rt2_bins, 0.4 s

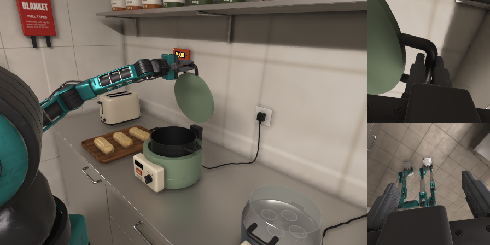R 483 -226 374, 0 0 -100, 0 -100 0, 94. L 578 678 491, 80 60 1, 0 -2 100, 14. Camera 584 -315 628, -2 93 -37, 100 4 2

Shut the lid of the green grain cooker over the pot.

0 128 128 128 128 128 128 0 82 82 103 102 153 125 230
